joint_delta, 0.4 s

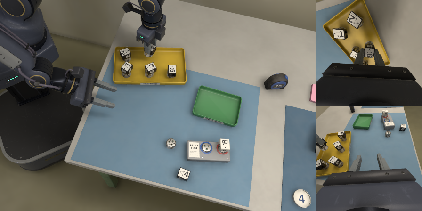R joints -66 70 -19 93 -20 -23 23, 409 330 97, 41 73 -55, 87 -49 0, 48. L joints 55 17 1 104 -18 44 -11, 276 536 88, 0 0 -100, -52 86 0, 29. Torso joints 513. Camera 808 243 865, -36 24 -90, 46 89 6

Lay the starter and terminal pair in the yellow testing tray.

R500500500500500500500500 L505539488508495446494471
